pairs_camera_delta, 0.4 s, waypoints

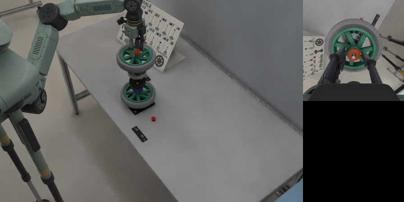R -70 -230 1513, 0 66 75, -52 64 -56, 46. Base. Camera 1334, 0 -66 -75

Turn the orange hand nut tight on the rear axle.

position x=+0 y=+0 z=+0 rotation rx=+0.0 ry=-0.1 rz=-0.1 grip=-18 | base forward=+0 left=+0 turn_left=+0.0
